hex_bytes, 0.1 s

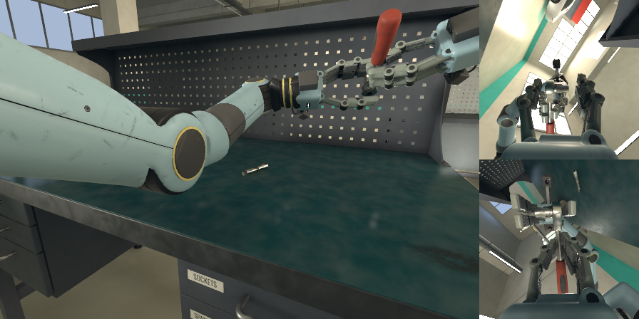R 233 -32 451, -86 33 38, 5 81 -59, 7. L 260 -15 506, 97 -11 -23, 3 -84 54, 62. Head 26 16. Camera 202, 0 27 96, 100 0 0

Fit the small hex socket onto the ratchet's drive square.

800800801800800800FFF8017F78008008008008F8800800
